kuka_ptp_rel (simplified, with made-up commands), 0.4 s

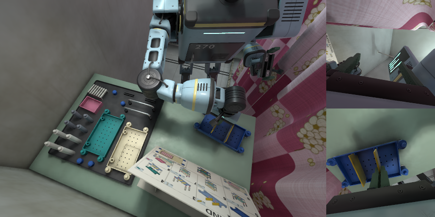R joints 105 13 -84 95 -99 95 -67, 464 -5 67, 0 -1 -100, -54 -84 1, 3. L joints -24 4 3 143 -11 52 104, 252 223 224, 55 -24 80, -81 9 58, 110. Torso joints 431. Base. Camera 741 -231 741, -46 -4 -89, -2 100 -3

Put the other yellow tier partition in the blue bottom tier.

R: PTP_REL {A1 -0.18, A2 -0.22, A3 -0.02, A4 -0.41, A5 -0.02, A6 -0.24, A7 -0.67}
R: GRIP(0.0)
